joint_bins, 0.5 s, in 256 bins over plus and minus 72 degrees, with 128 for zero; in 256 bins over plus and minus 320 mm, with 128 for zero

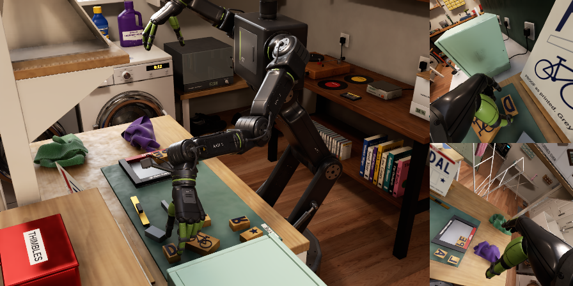R joints 120 9 -78 96 -96 101 -95, 424 52 398, 0 0 -100, 100 0 0, 96, tips 15 -12 123, 21 106 124, 4 106 125, -13 107 122, -28 104 102. L joints 47 32 9 49 -16 -73 76, 577 637 57, 31 4 -95, 8 -100 -1, 41, tips 15 -8 125, 15 -85 125, 6 -43 74, -10 -40 66, -21 -39 60. Torso joints 457. Base. Camera 790 1551 788, -30 -84 -44, -94 34 -2

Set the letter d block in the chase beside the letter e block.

128 128 128 128 128 128 128 255 128 128 128 128 128 128 128 128 128 128 128 128 128 128 128 131 127 126 120 125 133 132 108 128 128 128 128 128 128 128 128 128 128 128 128 128 128 128 128 128 128 128
